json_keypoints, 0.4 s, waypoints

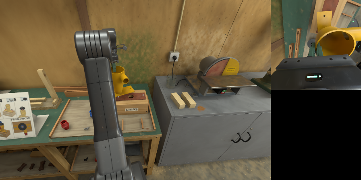R 667 -96 340, 0 0 -100, -99 -14 0, 4. Base. Camera -84 -25 729, 76 -23 -61, -29 -96 0
{"arm": {"points": [666.9, -95.9, 459.7, 679.4, -94.3, 339.7, 655.4, -97.7, 339.6]}, "base": [0.0, 0.0, 0.000]}

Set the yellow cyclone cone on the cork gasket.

{"arm": {"points": [658.4, -200.8, 461.3, 667.9, -201.9, 341.3, 648.2, -198.6, 341.3]}}
